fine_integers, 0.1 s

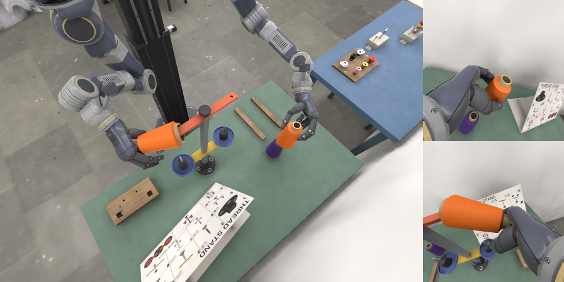R 390 -238 349, 35 61 -71, 86 -52 -2, 32, tips 15 23 124, 24 70 126, 6 71 125, -10 40 66, -21 39 60. L 571 162 260, 18 -86 -47, -98 -21 0, 47, tips 15 -16 124, 24 -77 125, 7 -78 125, -10 -43 56, -22 -42 51. Base. Camera 657 -239 900, -33 23 -92, 61 79 -1
38974,-23776,34881,-22612,-12606,-9186,3201,1468,2334,12436,2402,7020,12569,592,7050,12528,-1029,4041,6584,-2144,3903,5963,57118,16161,26021,17483,-14155,10495,4677,1519,-1583,12426,2400,-7699,12504,702,-7821,12497,-978,-4321,5568,-2198,-4184,5079,0,0,0

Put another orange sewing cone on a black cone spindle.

38949,-23529,34890,-22636,-12748,-9122,3206,1453,2327,12430,2400,7027,12567,589,7058,12525,-1036,4040,6597,-2074,3923,5985,54011,15123,30064,16471,-14958,9874,3227,1844,-5540,11112,2218,-5823,12089,595,-5613,11791,-992,-4256,5587,-2165,-4185,5078,14,12,2
